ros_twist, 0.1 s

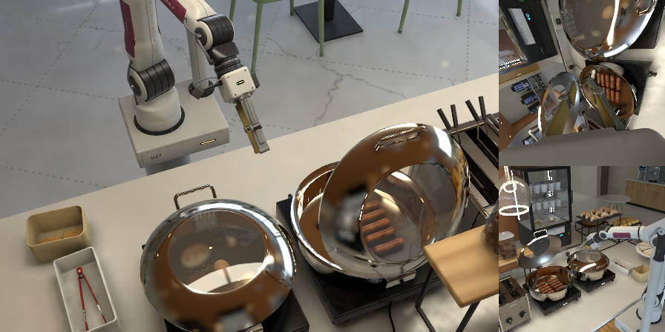R 554 150 399, 71 12 -70, -70 -2 -72, 27. Camera 1410 -172 1390, -62 21 -76, 35 94 -2

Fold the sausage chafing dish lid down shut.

twist: {linear: {x: 0.092, y: 0.165, z: 0.134}, angular: {x: 0.08, y: -0.20, z: 0.10}}
gripper: {position: 0.027}
